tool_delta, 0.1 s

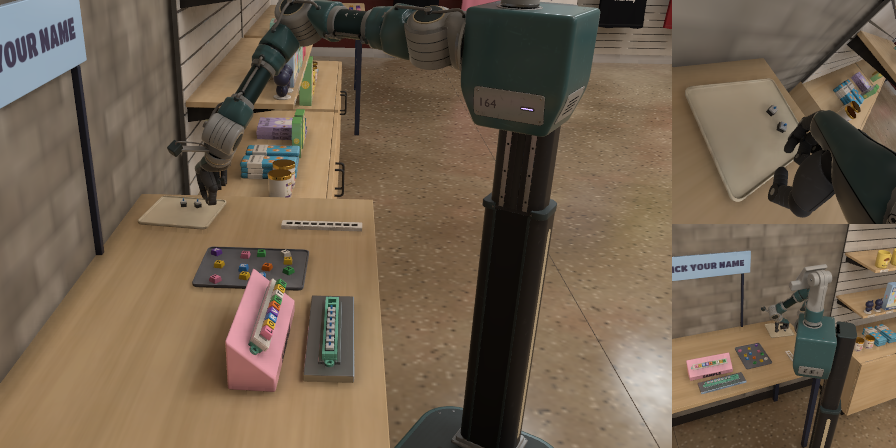R -291 635 1535, 0 100 -1, -41 1 91, 10, tips 18 29 106, 18 65 108, 6 43 74, -10 40 66, -21 39 60. Base. Camera 678, 1 41 91, 100 -2 0

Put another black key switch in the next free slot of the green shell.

R520556506499500514499t500500500i500500500m500500500r500500500l500500500 B500500500
